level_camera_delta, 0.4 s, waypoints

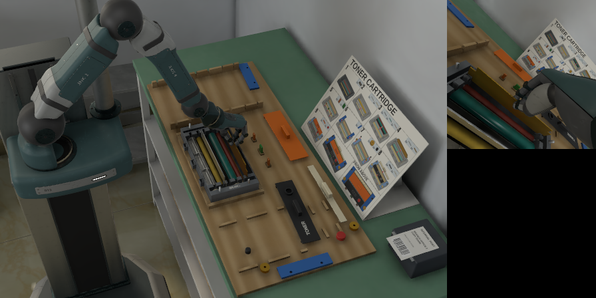R 28 1292 1324, 4 100 3, 94 -5 35, 0, tips 15 41 124, 24 51 125, 6 51 125. Base. Camera 1386, 0 71 71, 100 0 0

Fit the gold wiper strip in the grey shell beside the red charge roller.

R499509500500500500500t505536479i494480490m498480486
